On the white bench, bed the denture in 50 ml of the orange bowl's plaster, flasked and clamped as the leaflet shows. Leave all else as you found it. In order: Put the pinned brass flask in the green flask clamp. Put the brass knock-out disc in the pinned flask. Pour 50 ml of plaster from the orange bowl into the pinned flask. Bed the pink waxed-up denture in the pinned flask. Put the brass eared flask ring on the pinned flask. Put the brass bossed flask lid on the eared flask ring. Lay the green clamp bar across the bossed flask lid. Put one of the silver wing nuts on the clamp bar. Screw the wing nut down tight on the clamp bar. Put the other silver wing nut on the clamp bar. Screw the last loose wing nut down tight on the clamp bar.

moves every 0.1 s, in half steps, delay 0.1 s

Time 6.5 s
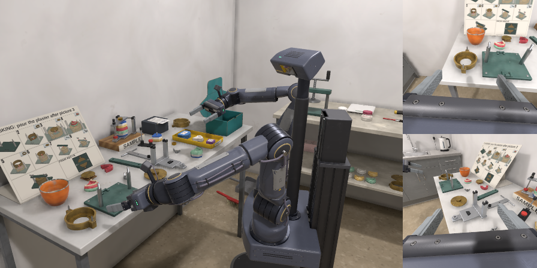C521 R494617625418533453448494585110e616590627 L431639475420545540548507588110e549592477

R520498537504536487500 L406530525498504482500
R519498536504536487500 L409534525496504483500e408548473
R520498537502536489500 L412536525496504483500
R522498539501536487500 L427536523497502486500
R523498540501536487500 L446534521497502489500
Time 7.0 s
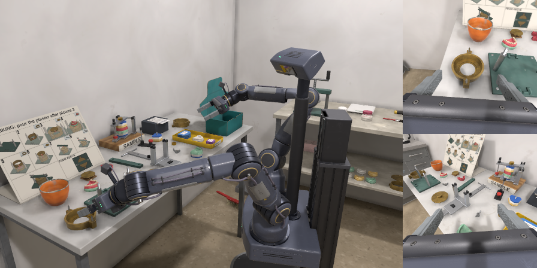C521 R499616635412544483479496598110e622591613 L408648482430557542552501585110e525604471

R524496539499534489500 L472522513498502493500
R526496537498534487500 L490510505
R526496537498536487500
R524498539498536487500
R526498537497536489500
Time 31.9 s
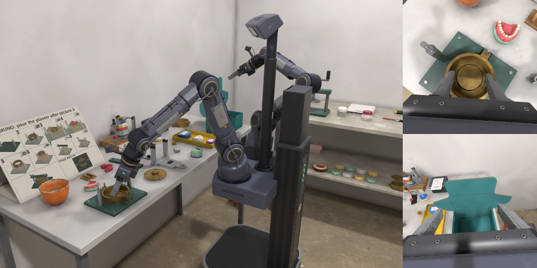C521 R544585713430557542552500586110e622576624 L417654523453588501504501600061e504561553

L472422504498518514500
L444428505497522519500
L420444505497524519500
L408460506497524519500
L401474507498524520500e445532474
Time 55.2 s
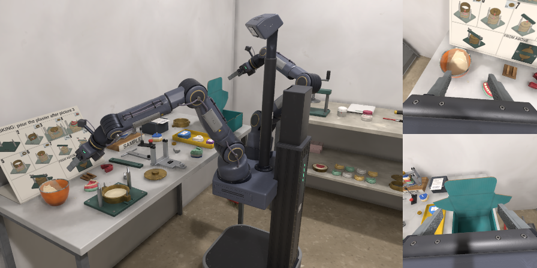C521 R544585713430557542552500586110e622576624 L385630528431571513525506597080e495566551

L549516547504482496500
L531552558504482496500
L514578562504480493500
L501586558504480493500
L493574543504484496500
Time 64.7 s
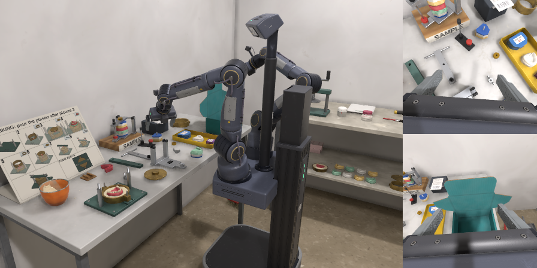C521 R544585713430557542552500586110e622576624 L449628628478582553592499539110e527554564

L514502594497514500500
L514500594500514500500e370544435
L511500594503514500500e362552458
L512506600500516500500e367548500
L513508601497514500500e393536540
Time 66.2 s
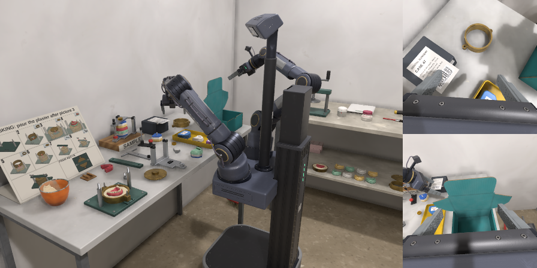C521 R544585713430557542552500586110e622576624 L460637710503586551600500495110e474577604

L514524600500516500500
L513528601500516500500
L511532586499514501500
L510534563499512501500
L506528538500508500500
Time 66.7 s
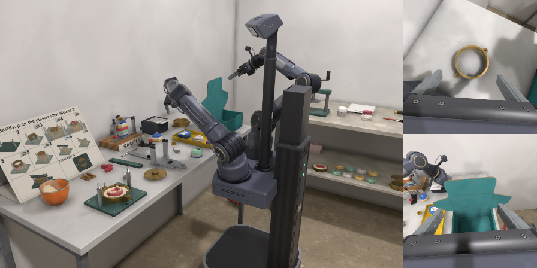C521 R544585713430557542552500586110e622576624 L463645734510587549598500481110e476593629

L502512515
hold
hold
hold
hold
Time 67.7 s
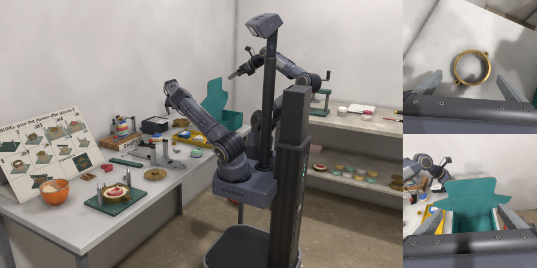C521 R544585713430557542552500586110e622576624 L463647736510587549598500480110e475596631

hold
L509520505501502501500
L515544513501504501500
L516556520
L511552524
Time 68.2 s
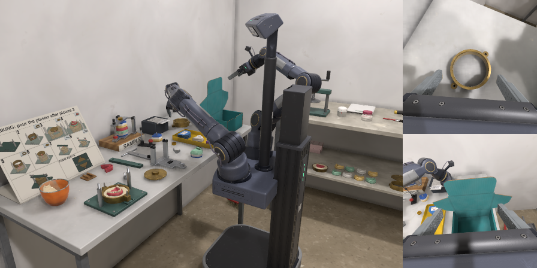C521 R544585713430557542552500586110e622576624 L465655739511587549598500478110e475599634

L508546524
L507538520
L505522513
hold
hold
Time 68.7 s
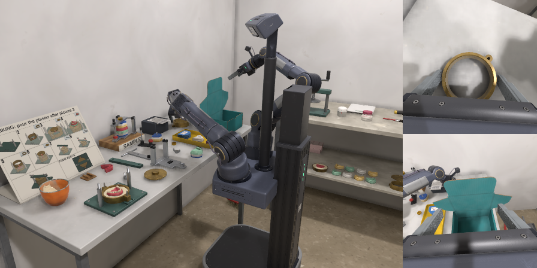C521 R544585713430557542552500586110e622576624 L466663743511587549598500478110e476604638

L500498497500500500478
hold
hold
hold
hold
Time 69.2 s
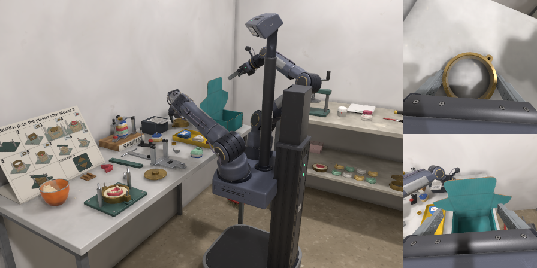C521 R544585713430557542552500586110e622576624 L466663743511587549598500478102e476605638

hold
hold
hold
L501470496500498500500
L501442493500492500500
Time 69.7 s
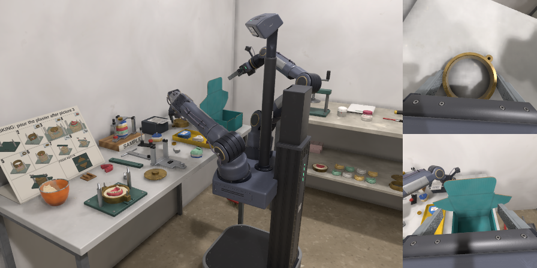C521 R544585713430557542552500586110e622576624 L466662743511587548598500478102e477604638

L499412480501484501500
L497402462501480501500e505436459
L493400442501476501500
L493412428501476499500
L493426418501478499500
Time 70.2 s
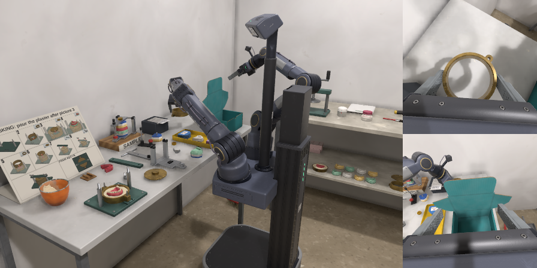C521 R544585713430557542552500586110e622576624 L465639732501586550600501497102e479586626

L493436410500478500500e520420416
L496444404500476500500e544416419
L494450400500476500500e564416421
L491456397500476500500e573426423
L490462396500476500500e572438427
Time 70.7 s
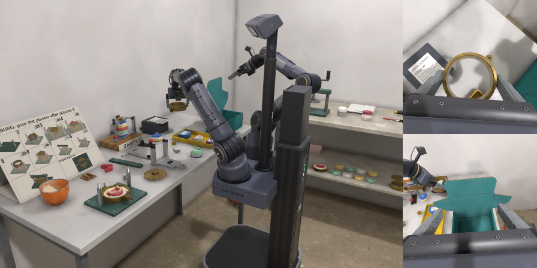C521 R544585713430557542552500586110e622576624 L463626707490586550598500519102e491565603

L490466396500476500500e570450429
L491468391500476500500e572458430
L491472394500478500500e569468433
L492476396499478501500e566476436
L491480400499478501500e561484442
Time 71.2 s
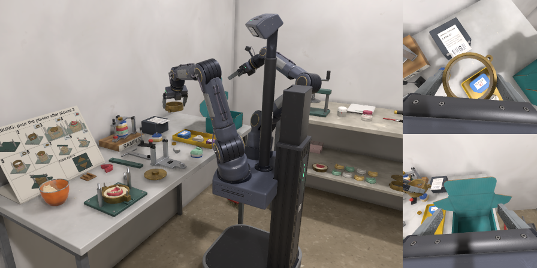C521 R544585713430557542552500586110e622576624 L460619679480586546592500540102e510555584

L491482406500480500500e556488448
L491486415500482500500e550494457
L492488422499484501500e545496463
L494490429499484501500e541500467
L493490434499484501500e538500470
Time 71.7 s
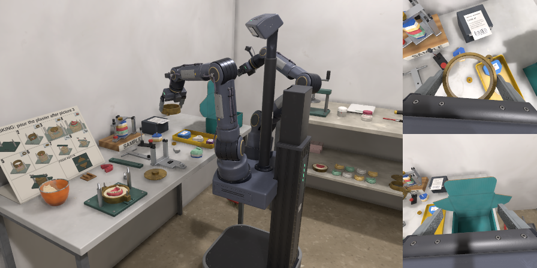C521 R544585713430557542552500586110e622576624 L458616657473586543584499555102e522553572

L493490431499484501500e540502471
L493490431499486501500e547502481
L491490421499484501500e568502500
L489490406497480503500e593502526
L488490394497478503500e598504547
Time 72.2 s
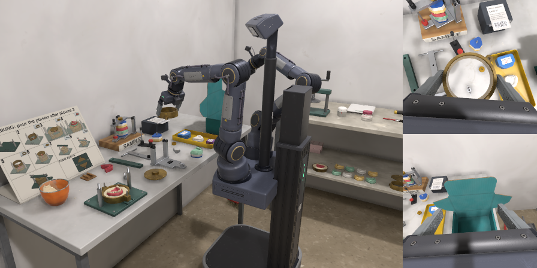C521 R544585713430557542552500586110e622576624 L455615636467587537574499567102e538553569

L485490392499476501500e585508558
L485494389499476501500e567510566
L484496390499476501500e547510570
L485498389499476501500e527510574
L484500387499476501500e508508575
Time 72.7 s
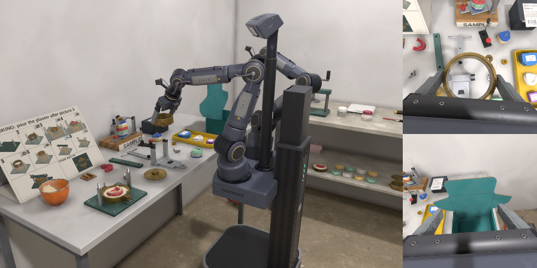C521 R544585713430557542552500586110e622576624 L452615607460587530558499582102e553556585

L484502390499476501500e488504570
L482504392499474501500e474498546
L482506392499476501500e454498553
L482510392500476500500e424504577
L481512390500476500500e403506574
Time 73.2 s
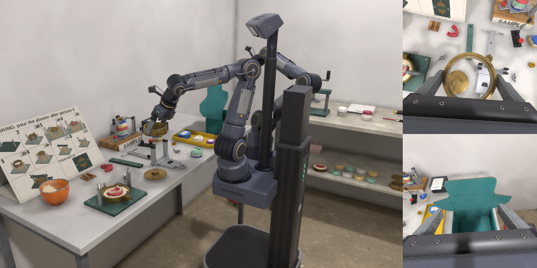C521 R544585713430557542552500586110e622576624 L447617578454586520538499592102e543556602

L480512395497476500500e409500531
L478514393497476500500e429492486
L477518392500476500500
L477522395501476501500e443492450
L474524395499474501500e437496450
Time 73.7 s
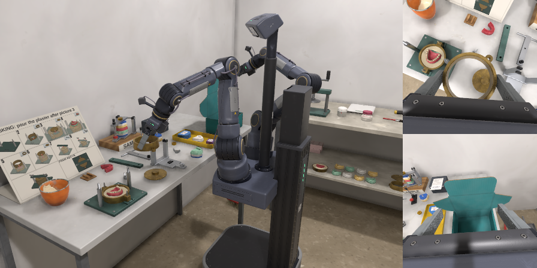C521 R544585713430557542552500586110e622576624 L441622549451587509518499598102e523554599

L471528401499476501500e437498448
L467534402500476500500e441500438
L463542407500476500500e455502421
L458548416500476500500e473504405
L457550434499478501500e487506401
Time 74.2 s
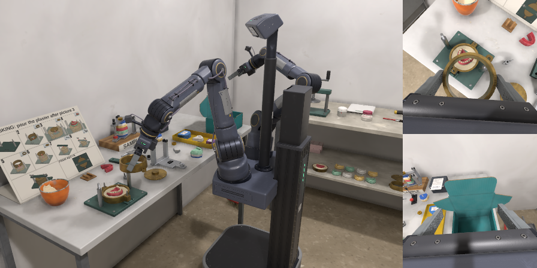C521 R544585713430557542552500586110e622576624 L432634524451587498496500600102e510555579

L461544459499482501500
L467534480499486501500
L480516492
hold
hold
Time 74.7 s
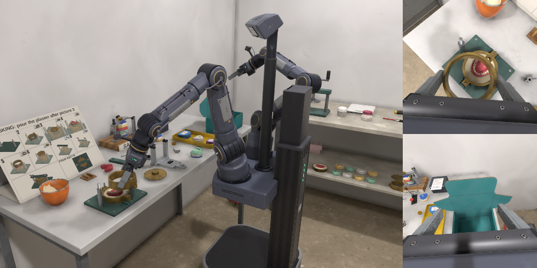C521 R544585713430557542552500586110e622576624 L425642517451587493485500599102e510556565

hold
hold
hold
L500498506
hold
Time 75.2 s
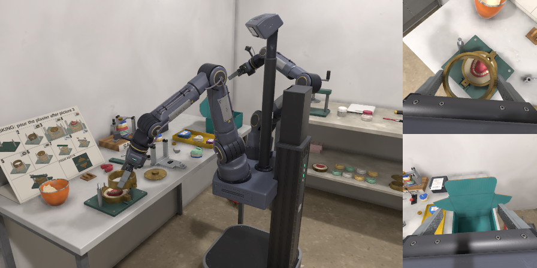C521 R544585713430557542552500586110e622576624 L425642518451587493486500599102e510556565

hold
L501496501
hold
hold
L484498512e492502500
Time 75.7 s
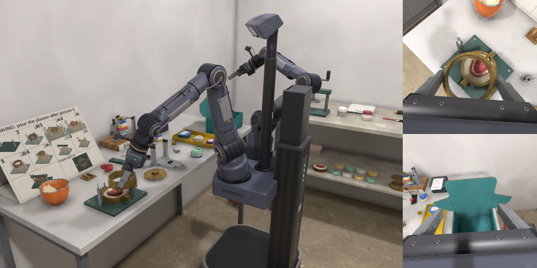C521 R544585713430557542552500586110e622576624 L425642518451587493486500599102e510556565

L467500521e479504502
L457508526
L461514524500500503500
L477522517
L490524508
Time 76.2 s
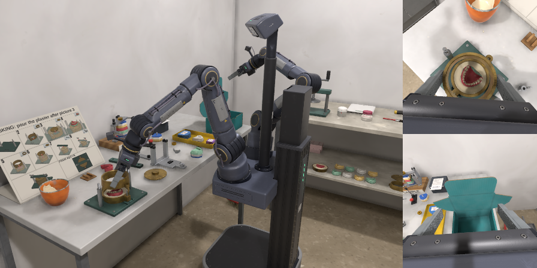C521 R544585713430557542552500586110e622576624 L416646523450586493486500599102e501558568

L500526503
L503524503
L503524500
L501522501
L501512501
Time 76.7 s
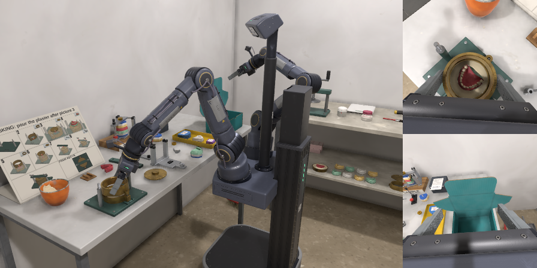C521 R544585713430557542552500586110e622576624 L416654523450586493486500599102e497560568

hold
hold
L501500501500500500510
L501500501500500500506
hold
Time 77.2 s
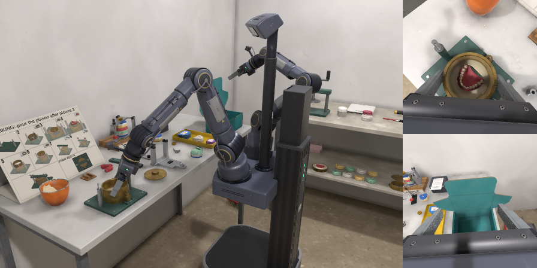C521 R544585713430557542552500586110e622576624 L416654523450586493486500599102e496560568

hold
hold
hold
hold
hold
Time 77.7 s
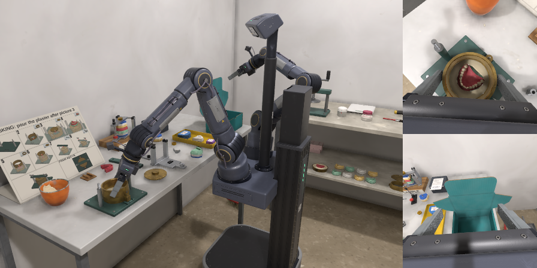C521 R544585713430557542552500586110e622576624 L416654523450586493486500599108e496560568

L506478503
L511458502500500500460
L516448504500500500460
L514452505500500500460e550488481
L512456505
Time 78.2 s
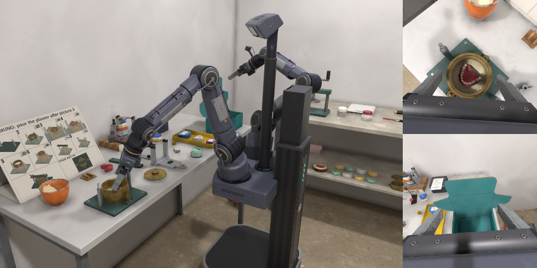C521 R544585713430557542552500586110e622576624 L418645524450586493486500599107e505557566

L513458504e535492494
L516458509501500499460e518490527
L519458515
L522456517
L525458517
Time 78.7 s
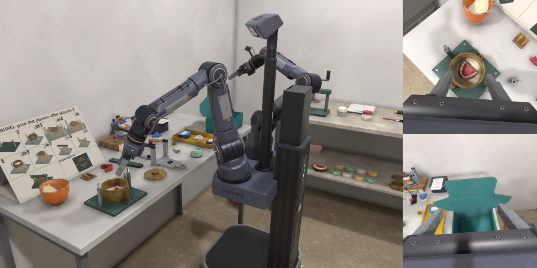C521 R544585713430557542552500586110e622576624 L423634527450587493486499599068e511555574

L535460530499512501500
L546464545499528504500
L552476559500536508500e534496558
L555492561500536508500e525500561
L554510566500536508500e515504560
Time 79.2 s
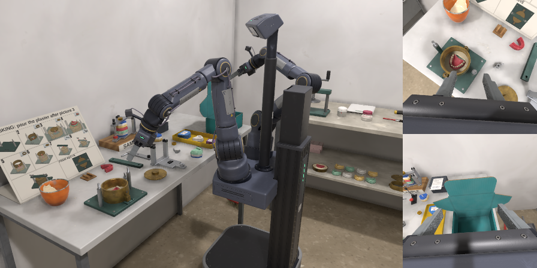C521 R544585713430557542552500586110e622576624 L435627539446584505509500600053e517554590

L548522563500536506500e506506549
L547534562502536504500e500508538
L547540562503536506500e496508531
L542544560503536506500e488506522
L538548559503536506500e482506514
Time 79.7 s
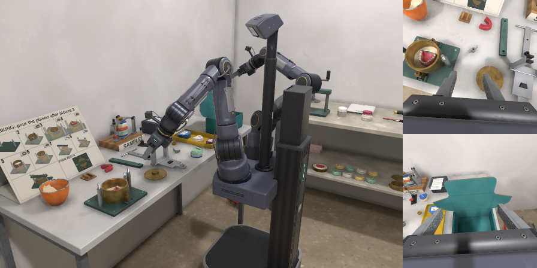C521 R544585713430557542552500586110e622576624 L447635555445580524540500592053e517555601

L534556558503538506500e476504500
L527558554505536507500e473504488
L516550542503530506500e471500479
L507540528503522503500e480496468
L502524515501514501500
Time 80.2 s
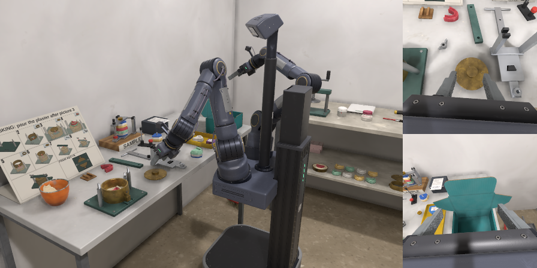C521 R544585713430557542552500586110e622576624 L452649567451577541564500577053e511556597

hold
hold
L501498501
L501500501
L496514504
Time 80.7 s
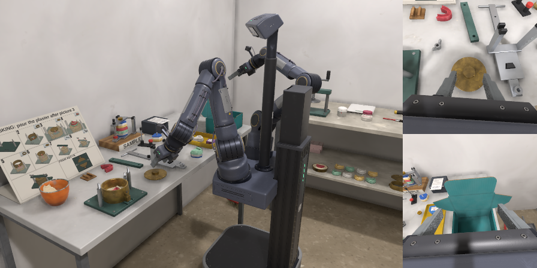C521 R544585713430557542552500586110e622576624 L452650568451576542566500575053e511556596

L490530508
L485540511
L482542514
L482536516
L482528516
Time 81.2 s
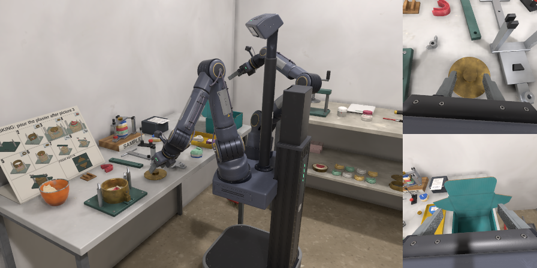C521 R544585713430557542552500586110e622576624 L448660571452576543566500575053e510555583

L491514510
hold
L501500501
L500500500500500500463
hold
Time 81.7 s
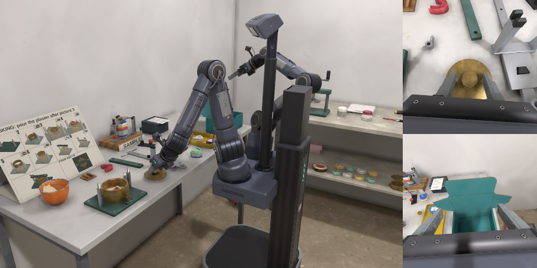C521 R544585713430557542552500586110e622576624 L447662573452576542566500575053e510555580

hold
hold
hold
hold
hold
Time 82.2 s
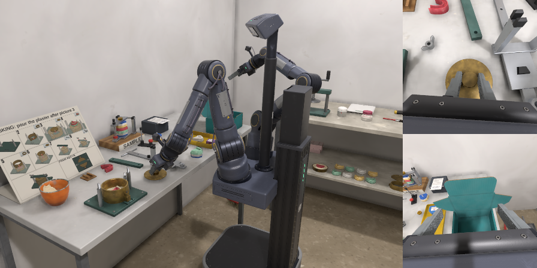C521 R544585713430557542552500586110e622576624 L447662572452576542566500575031e510555580

hold
hold
hold
hold
L501500499
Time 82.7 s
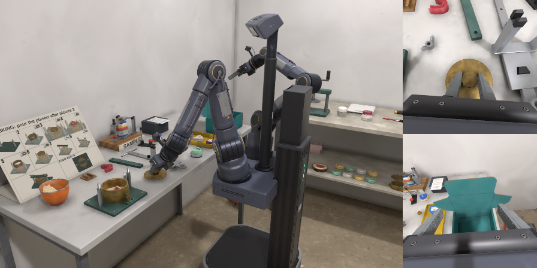C521 R544585713430557542552500586110e622576624 L447662572452576542566500575031e510555580

hold
hold
L500478497499496499500
L497452492499492499500
L486424482500486500500e510506590
